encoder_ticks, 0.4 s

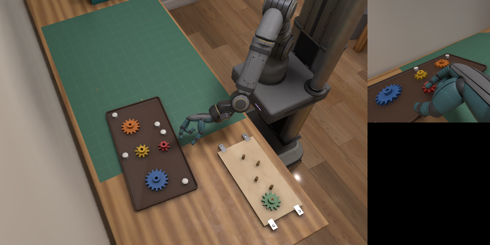R joints -29 18 3 124 69 -41 26, 532 176 81, 69 44 -58, 54 -84 0, 21, tips 13 16 105, 13 62 106, 5 37 62. Torso joints 446. Base. Camera 784 670 1010, -24 -50 -83, -89 45 -1
1717,2258,2088,3456,2828,1584,2346,21,13,16,105,13,62,106,5,37,62,446,0,0,2048

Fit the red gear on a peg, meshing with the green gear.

1786,2361,2042,3389,2732,1606,2428,21,13,16,105,13,62,106,5,37,62,446,0,0,2048
